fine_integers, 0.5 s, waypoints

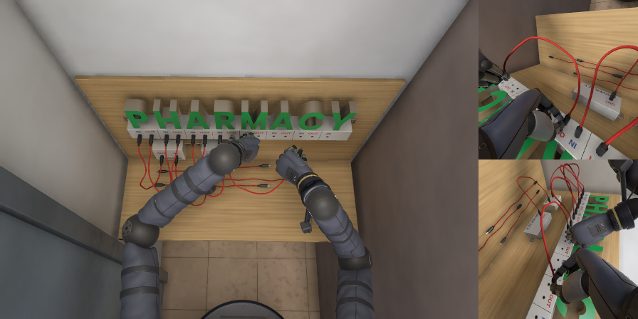R 602 -133 328, 74 -35 -57, 36 93 -9, 2, tips 14 33 124, 17 55 126, 6 45 63, -10 42 56, -22 42 51. L 660 41 303, 77 31 -56, 8 82 56, 0, tips 13 -40 123, 17 -51 124, 6 -43 70, -10 -41 62, -21 -40 57. Base. Camera 190 21 1287, 39 1 -92, 2 -100 0
60210,-13263,32763,3587,21687,-3100,180,1429,3335,12431,1666,5540,12643,619,4490,6310,-1035,4207,5629,-2186,4165,5121,65966,4131,30295,4032,22021,6355,0,1264,-4028,12274,1687,-5110,12382,624,-4340,7010,-962,-4071,6205,-2145,-3960,5663,0,0,0

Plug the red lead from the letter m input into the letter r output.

60289,-13233,32721,3584,21695,-3104,0,1574,4326,12135,1796,4512,12263,618,4499,6312,-1055,4230,5605,-2148,4163,5114,66001,4120,30280,4037,22032,6353,1158,1547,-2722,12494,1469,-6299,12532,636,-4341,7291,-959,-4055,6524,-2158,-3933,5962,2,0,-3
